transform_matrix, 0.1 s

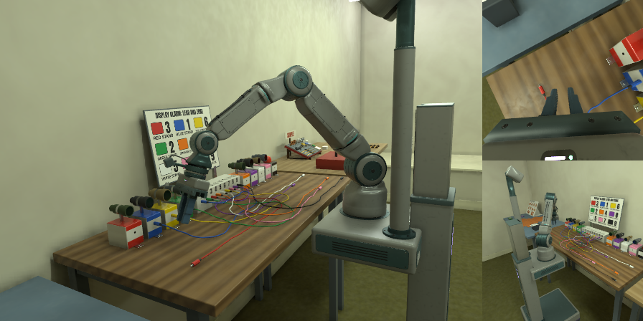R 433 513 114, 13 36 -93, 94 -35 0, 20. Base. Camera -228 1177 440, 55 -81 -18, -83 -55 -5
matrix: 0.325 0.936 0.133 0.433 0.866 -0.352 0.355 0.513 0.380 0.000 -0.925 0.114; gripper: 0.020
base: 0.000 0.000 0.000

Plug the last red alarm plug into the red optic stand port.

matrix: 0.133 0.990 0.046 0.400 0.914 -0.141 0.380 0.527 0.382 -0.008 -0.924 0.099
